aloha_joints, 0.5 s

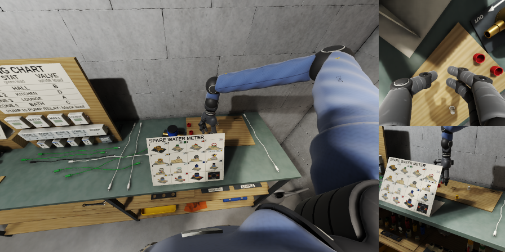R joints 95 49 -115 108 -68 -4 122, 703 -320 107, 1 0 -100, 91 42 1, 20, tips 0 -21 176, 15 22 178, -15 21 177. Torso joints 829. Base. Head -16 46. Camera 134 -30 825, 66 -19 -72, -28 -96 0
[1.650, 0.856, -2.014, 1.878, -1.183, -0.075, 2.130, 0.13, 0.000, -0.021, 0.176, 0.015, 0.022, 0.178, -0.015, 0.021, 0.177, 0.829, 0.000, 0.000, 0.000, -0.279, 0.803]

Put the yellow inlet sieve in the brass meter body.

[1.633, 1.009, -2.068, 1.901, -1.131, -0.118, 2.014, 0.15, 0.000, -0.023, 0.176, 0.015, 0.022, 0.179, -0.015, 0.022, 0.178, 0.827, 0.000, 0.000, 0.000, -0.277, 0.803]
